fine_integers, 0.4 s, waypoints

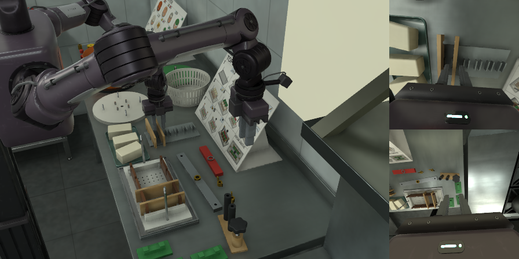R 526 -340 392, 0 1 -100, -1 -100 -1, 24. L 456 254 59, 0 0 -100, 100 -3 0, 24. Base. Camera 124 -1076 1008, 28 77 -58, 94 -35 -2
52582,-34013,39234,-31363,125,26,2362,45595,25397,5856,-22467,-21905,-18,2369,0,0,0

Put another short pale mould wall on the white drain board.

52572,-34004,39239,-31360,125,25,2362,45545,25386,4913,-22467,-21925,-37,2370,-1,-2,1
